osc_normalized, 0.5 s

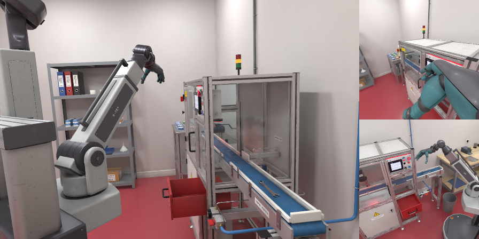R 583 158 1451, 24 63 -74, 97 -20 14, 90, tips 15 -10 122, 19 103 119, 4 87 123, -13 93 122, -28 96 101. Camera -377 -820 1397, 77 63 -13, 63 -78 -5

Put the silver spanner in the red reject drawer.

[0.000, 0.000, 0.000, 0.000, 0.000, 0.000, -0.40, 0.000, 0.000, 0.000, -0.009, 0.000, 0.000, 0.015, -0.183, -0.181, 0.026, -0.234, -0.255, 0.053, -0.301, -0.194]
